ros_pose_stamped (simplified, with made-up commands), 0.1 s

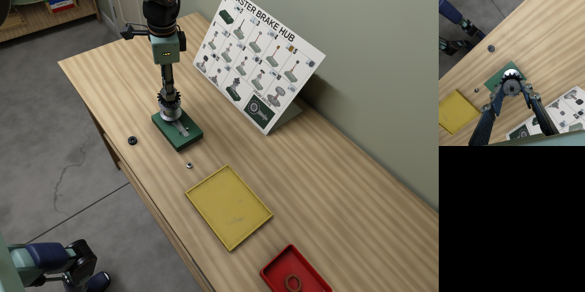R 592 190 1017, 0 1 -100, 43 90 1, 44. Base. Camera 317 -296 1573, 40 37 -84, 77 -64 8
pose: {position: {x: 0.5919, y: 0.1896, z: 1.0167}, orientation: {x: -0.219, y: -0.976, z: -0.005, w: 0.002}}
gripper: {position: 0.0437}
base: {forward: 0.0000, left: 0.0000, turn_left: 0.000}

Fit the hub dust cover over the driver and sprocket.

pose: {position: {x: 0.5919, y: 0.1896, z: 1.0077}, orientation: {x: -0.206, y: -0.978, z: -0.005, w: 0.002}}
gripper: {position: 0.0344}
